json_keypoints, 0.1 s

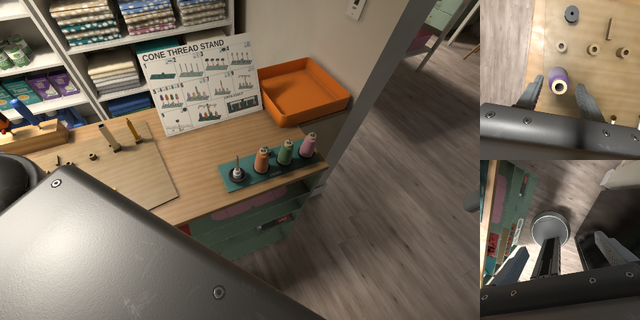R 362 -222 1269, 0 0 -100, 0 -100 0, 110. L 44 795 972, 13 15 -98, 78 -63 0, 54. Base. Head 29 54. Camera 114 36 1525, 51 29 -81, 49 -87 0
{"right": {"points": [361.9, -221.9, 1389.0, 362.0, -156.6, 1269.2, 362.0, -286.6, 1268.9]}, "left": {"points": [28.3, 776.1, 1089.7, 72.7, 771.1, 972.3, 15.2, 818.0, 972.1]}, "base": [0.0, 0.0, 0.000], "head": [0.511, 0.947]}

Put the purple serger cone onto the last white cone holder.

{"right": {"points": [362.0, -221.7, 1389.0, 362.2, -156.5, 1269.1, 362.2, -286.5, 1268.9]}, "left": {"points": [28.4, 776.1, 1072.5, 72.8, 771.3, 955.1, 15.2, 818.1, 954.8]}}
